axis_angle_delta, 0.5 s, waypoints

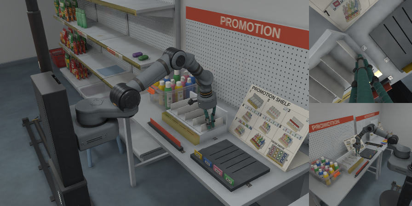R 690 -64 63, 17 0 -99, 0 -100 0, 15. Base. Camera -263 -1160 944, 43 78 -45, 86 -51 -5

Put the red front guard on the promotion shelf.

position: 0.0 0.0 0.9; rotation: -0.05 -1.00 0.07 0.2; gripper: 2.4
